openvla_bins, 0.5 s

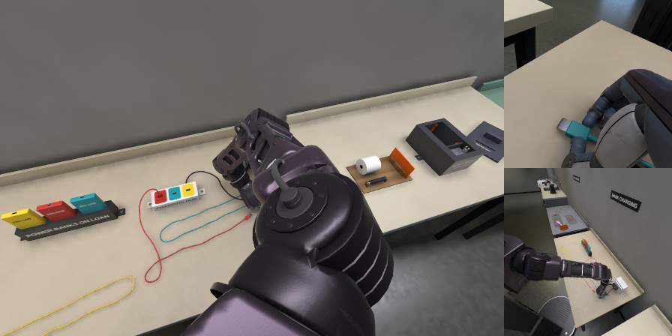R 43 112 820, 39 39 84, 44 72 -54, 8, tips 17 20 90, 16 44 91, 5 36 62, -9 34 55, -18 33 50. Base. Head -61 53. Camera 717, 0 -61 -80

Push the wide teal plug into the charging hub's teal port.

127 124 124 128 128 128 0 131 145 116 131 115 113 128 128 124 128 128 126 128 129 125 128 128 128 128 128
